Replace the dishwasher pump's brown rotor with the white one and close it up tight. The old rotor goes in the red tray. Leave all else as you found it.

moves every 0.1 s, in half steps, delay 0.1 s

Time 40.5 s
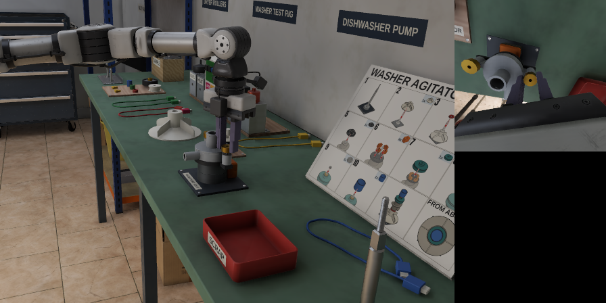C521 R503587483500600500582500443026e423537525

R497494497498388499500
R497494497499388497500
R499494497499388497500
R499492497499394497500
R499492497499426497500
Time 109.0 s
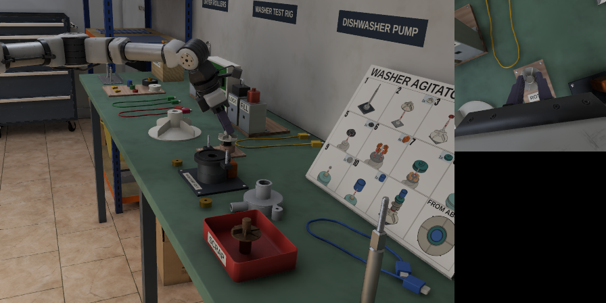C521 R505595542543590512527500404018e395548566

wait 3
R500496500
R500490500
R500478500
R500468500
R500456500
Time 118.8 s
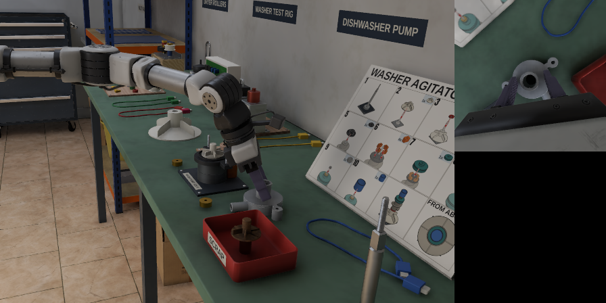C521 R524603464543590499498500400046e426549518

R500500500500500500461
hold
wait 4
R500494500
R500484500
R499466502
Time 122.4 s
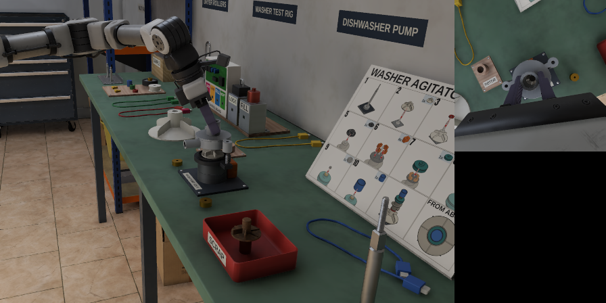C521 R496580495543590507515500401031e406537554

hold
hold
R502508501
R502516501
R502526501
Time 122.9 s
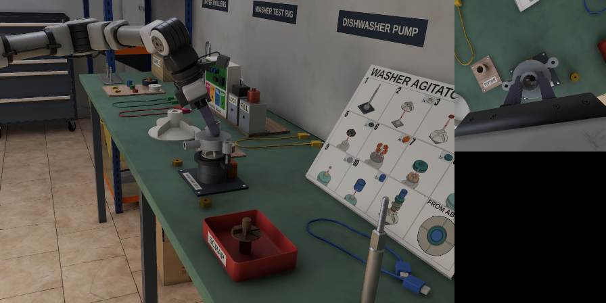C521 R496581495543590507515500401031e406537554

R500534500
R502538501
R502538501
R504534502
R504530502
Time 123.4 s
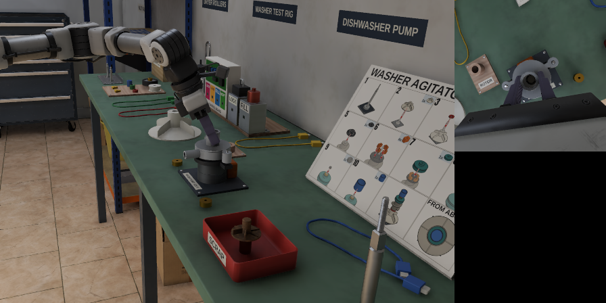C521 R496587495543590507515501401031e406540555

R504530502
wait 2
R504524502
R502520501
R502512501
R499504502499500502519
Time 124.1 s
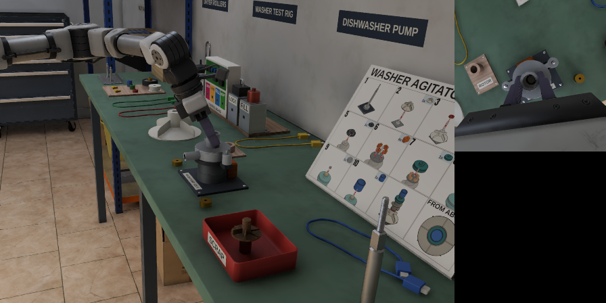C521 R496587495543590507515500401031e406540555

hold
hold
hold
hold
hold
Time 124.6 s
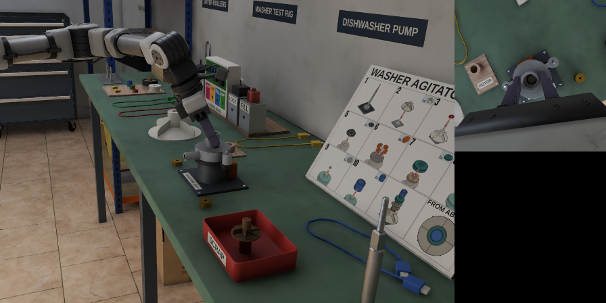C521 R496587496543590507515500401046e406540555

hold
R500498500
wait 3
R500494500
R500484500
R497466501499498502500
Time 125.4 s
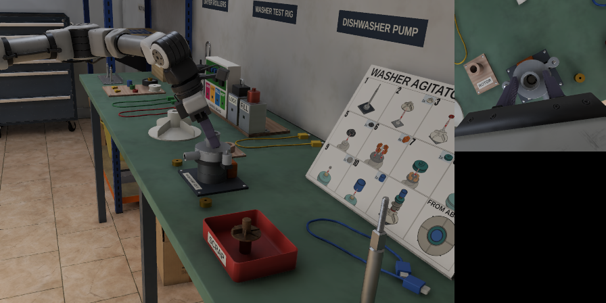C521 R496587496543590507515500401050e406540555

R494454504496492505494
R481452518491482509500
R464460532487472514500
R447480551482462520500
R434506560480454524500
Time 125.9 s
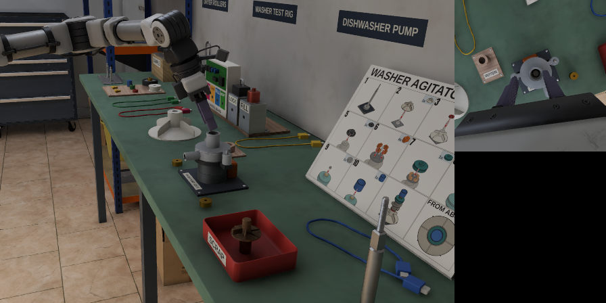C521 R492577499536593506527496404049e404535556

R433540562481450527500
R438564555484448526500
R448584542488450527500
R459590532490452526500
R471582520493460521500
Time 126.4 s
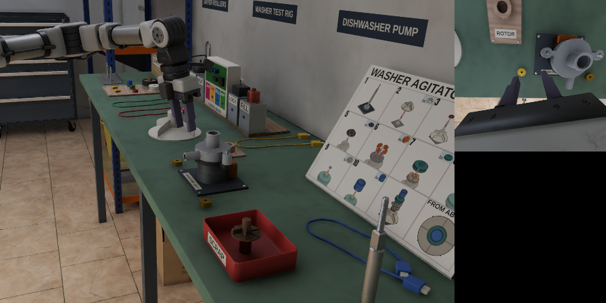C521 R476587513513599502566493425044e396541565

R484566512497468516500
R491538505498482510500
R497514501
hold
hold
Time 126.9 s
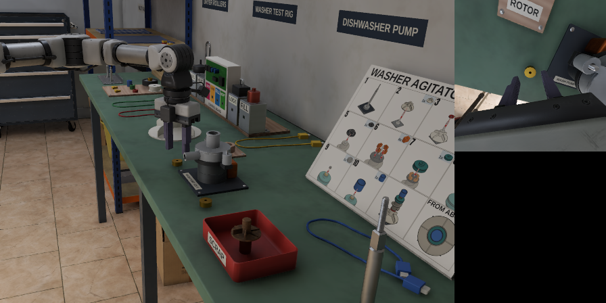C521 R472601516500600500582500443044e395548565

R500506500
R498516499
R499526497
R501534498e501524498
R501534498
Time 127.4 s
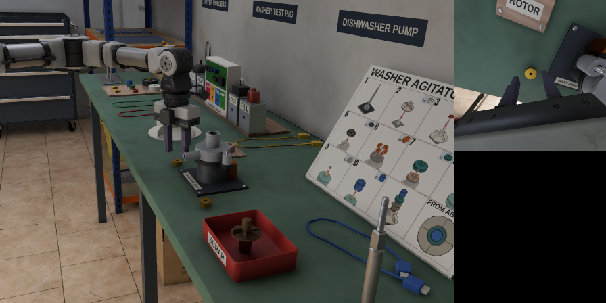C521 R471604516500600500582500443044e395549565

R500528500
R500516500
hold
hold
R500500500500500500460
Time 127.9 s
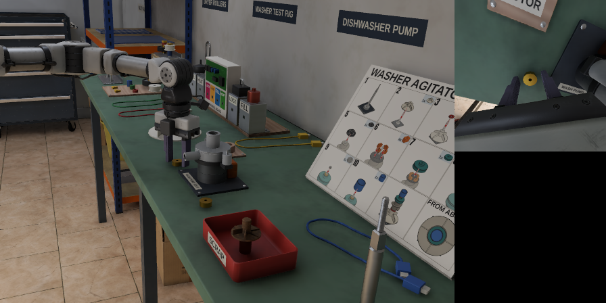C521 R472610516500600500582500443044e395553565

R500500500500500500460
R500500500500500500460
hold
hold
R500500500500500500467
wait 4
R500492500
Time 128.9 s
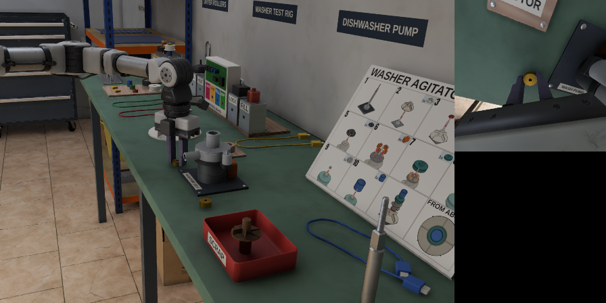C521 R472610516500600500582500443025e395553565

R500482500500498500500
R500464500500494500500
R503450499500488500500
R510434498500468500500
R516424494500446500500
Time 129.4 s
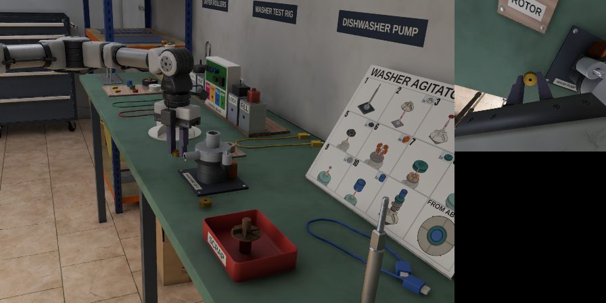C521 R472602516500600500586500449025e396550565

R526418492500422500500
R536420488500406500500
R549432483500396500500
R557452480500394500500
R559478481500404500500
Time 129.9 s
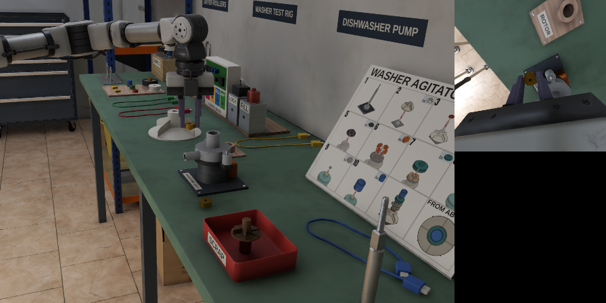C521 R481582513500600500597500524025e402539559

R554500483501420498500
R539516487501444498500
R523520493499466497500
R510514498498484499500
hold
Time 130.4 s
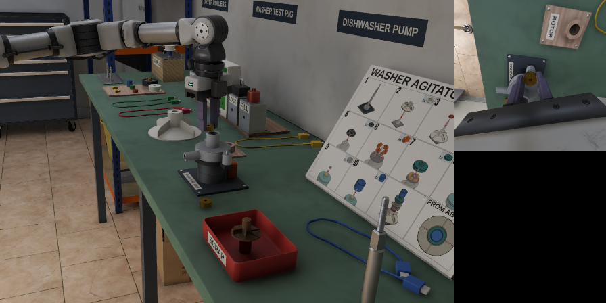C521 R492584509500600500571500571025e411537549

hold
R500500500
hold
R500502500
R500506500
R502510501
R502512501
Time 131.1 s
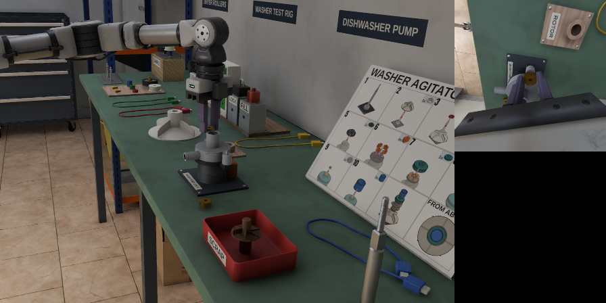C521 R492585509500600500570500571025e411537549

R500512500
R500510500
R500508500
hold
hold
R500504500501546498500
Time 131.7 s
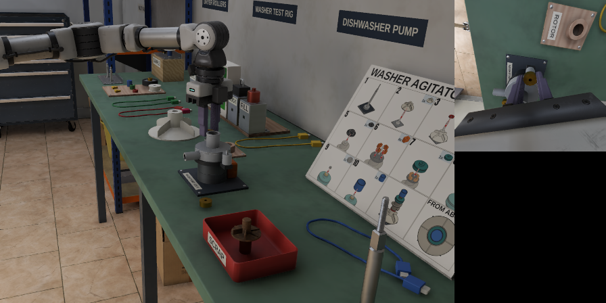C521 R492587509500600500570500571025e411539549

R500504500501592498500e498510504
R500504500503614499500
R500504500503616499500
R500504500502616501500
R500504500502616501500
